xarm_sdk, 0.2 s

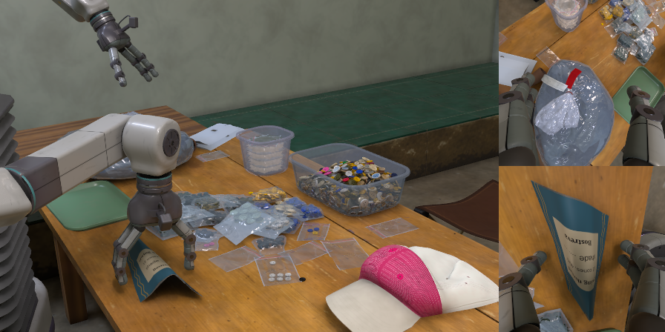R 502 -193 31, -7 -2 -100, -96 -29 7, 105, tips 0 -61 146, 12 62 146, -12 61 147. L 474 425 239, 45 -32 -84, -44 -89 10, 126, tips 0 76 145, 12 -74 147, -12 -74 147. Camera 549 -1233 590, 11 93 -34, 99 -13 -4
right.set_servo_cartesian([501.6, -193.3, 30.5, 175.7, 0.1, -73.3])
right.set_gripper_position(710)
right.move_thumb(0.0, -60.8, 145.8)
right.move_index(11.5, 61.8, 146.1)
right.move_middle(-11.5, 61.4, 146.6)
left.set_servo_cartesian([474.5, 425.4, 239.4, 172.8, -32.6, -22.5])
left.set_gripper_position(850)
left.move_thumb(0.0, 75.5, 145.3)
left.move_index(11.5, -74.1, 146.7)
left.move_middle(-11.5, -74.2, 146.7)

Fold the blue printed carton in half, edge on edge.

right.set_servo_cartesian([501.4, -190.6, 35.2, 180.8, 0.1, -73.3])
right.set_gripper_position(716)
right.move_thumb(0.0, -61.2, 146.1)
right.move_index(11.5, 62.3, 146.1)
right.move_middle(-11.5, 61.6, 146.4)
left.set_servo_cartesian([474.3, 425.4, 239.4, 172.9, -32.6, -22.5])
left.move_thumb(0.0, 74.9, 145.7)
left.move_index(11.5, -73.8, 146.9)
left.move_middle(-11.5, -74.8, 146.5)
